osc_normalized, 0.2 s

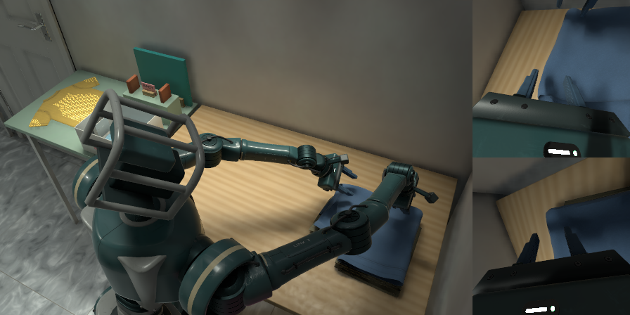R 723 -338 898, 43 -11 -90, -88 -25 -40, 50. L 669 -162 901, 53 -51 -67, -85 -36 -40, 50. Base. Camera -228 -596 1958, 49 53 -69, 69 -72 -6

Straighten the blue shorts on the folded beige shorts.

[-0.071, 0.018, 0.113, -0.006, 0.026, 0.012, 0.09, -0.078, 0.040, 0.105, 0.000, 0.000, 0.000, 0.08, 0.000, 0.000, 0.000]
